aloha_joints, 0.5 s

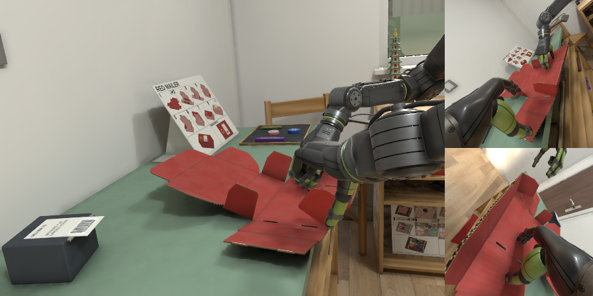R joints 26 40 -50 106 51 -49 -39, 442 -105 799, 35 -4 -94, 20 98 3, 75, tips 15 2 124, 23 91 125, 6 92 125, -10 41 66, -22 39 59. L joints 12 79 -46 118 -41 9 92, 396 230 891, 37 -30 -88, -49 74 -46, 80, tips 15 1 124, 24 -94 126, 6 -94 125, -10 -40 66, -22 -39 60. Torso joints 452. Base. Camera 327 803 1132, 35 -90 -25, -94 -34 -10
[0.214, 1.382, -0.808, 2.058, -0.709, 0.161, 1.598, 0.83, 0.015, 0.001, 0.124, 0.024, -0.094, 0.126, 0.006, -0.094, 0.125, -0.010, -0.040, 0.066, -0.022, -0.039, 0.060, 0.455, 0.697, -0.878, 1.843, 0.893, -0.851, -0.689, 0.78, 0.015, 0.002, 0.124, 0.023, 0.091, 0.125, 0.006, 0.092, 0.125, -0.010, 0.041, 0.066, -0.022, 0.039, 0.059, 0.452, 0.000, 0.000, 0.000]

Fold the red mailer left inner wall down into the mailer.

[-0.481, 1.281, -0.158, 2.031, -0.290, 0.230, 1.121, 0.83, 0.015, 0.001, 0.124, 0.024, -0.094, 0.126, 0.006, -0.094, 0.125, -0.010, -0.040, 0.066, -0.021, -0.040, 0.060, 0.452, 0.678, -0.894, 1.810, 0.859, -0.862, -0.682, 0.85, 0.017, 0.000, 0.124, 0.026, 0.101, 0.124, 0.006, 0.092, 0.125, -0.010, 0.041, 0.065, -0.021, 0.039, 0.059, 0.451, 0.000, 0.000, 0.000]
